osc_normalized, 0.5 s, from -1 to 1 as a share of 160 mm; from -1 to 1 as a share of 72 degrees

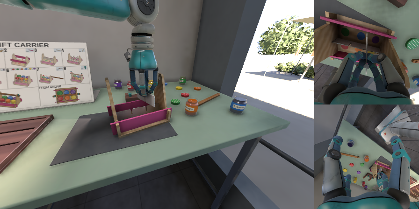R 364 -318 317, 0 0 -100, 0 100 0, 126, tips 0 -73 123, 72 0 123, 0 72 123, -72 0 123. L 494 -18 76, 0 0 -100, 98 -19 0, 1, tips 0 6 122, 8 0 122, 0 -8 122, -6 0 122. Base. Head -8 27. Camera 168 -13 199, 88 -12 -46, -14 -99 0

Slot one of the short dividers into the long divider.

[0.000, 0.000, 0.000, 0.000, 0.000, 0.000, -1.00, 0.000, 0.000, 0.000, 0.000, 0.000, 0.000, 0.000, 0.000, 0.000, 0.000, 0.000, 0.000, -0.010, -0.003, -0.063, 0.011, 0.000, -0.067, 1.00, 0.000, 0.000, 0.000, 0.000, 0.000, 0.000, 0.000, 0.000, 0.000, 0.000, 0.000, 0.000, 0.000, 0.000, 0.000, 0.000, 0.000]
